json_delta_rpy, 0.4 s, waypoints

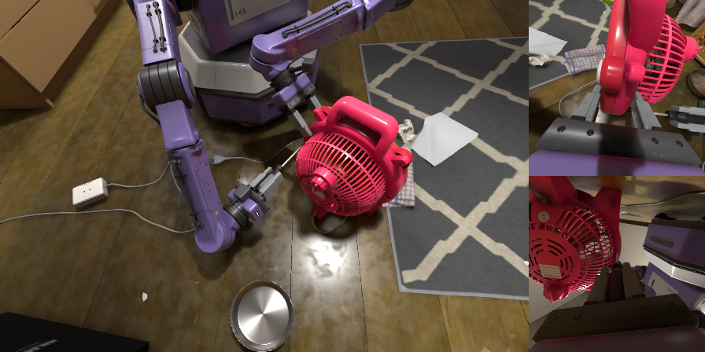R 499 -196 143, -29 96 1, -91 -28 -31, 25. L 458 -43 202, 72 20 -67, 27 -96 1, 54. Camera 807 -334 720, -48 18 -86, 50 86 -10

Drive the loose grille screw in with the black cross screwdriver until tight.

{"right": {"position": {"x": 2.9, "y": 3.1, "z": 2.6}, "rotation": {"roll": 18.1, "pitch": -45.8, "yaw": -8.0}, "grip": 0.00}, "left": {"position": {"x": 0.1, "y": -0.2, "z": -0.1}, "rotation": {"roll": 0.1, "pitch": 0.2, "yaw": -0.3}, "grip": 0.15}}
